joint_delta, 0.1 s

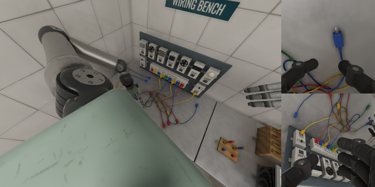R joints 131 40 -108 109 -58 37 22, 503 -73 1298, 5 44 -89, -87 46 18, 27, tips 0 -23 145, 23 21 146, 0 21 146, -23 21 146. L joints 55 93 -92 130 -45 -23 9, 321 386 915, 20 -9 -98, 28 96 -3, 28, tips 0 24 145, 23 -96 134, 0 -22 146, -23 -97 133. Torso joints 857. Base. Camera 98 55 1570, 35 42 -84, 77 -64 0

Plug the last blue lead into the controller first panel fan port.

R501501501502500500501499t500500500i500500500m500500500r500500500 L505495508500485502511499t500499500i500494495m500500500r500496497
